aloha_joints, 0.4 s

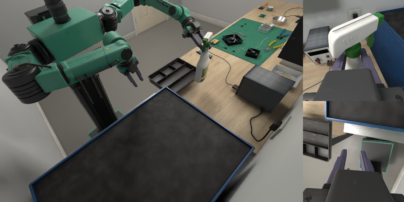R joints 102 18 -94 96 -79 73 -99, 359 99 242, 5 26 -97, -5 -96 -26, 30. L joints 68 111 -74 115 124 -22 -31, 497 450 288, 87 -23 -44, -26 -97 0, 31. Torso joints 799. Camera 812 -232 752, -48 43 -76, 73 68 -9
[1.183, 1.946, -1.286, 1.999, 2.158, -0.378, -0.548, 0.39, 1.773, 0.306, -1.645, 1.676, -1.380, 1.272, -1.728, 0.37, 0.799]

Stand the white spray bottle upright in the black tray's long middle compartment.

[1.496, 2.211, -1.490, 2.029, 2.513, -0.763, -1.048, 0.00, 1.772, 0.310, -1.645, 1.679, -1.381, 1.271, -1.729, 0.37, 0.799]
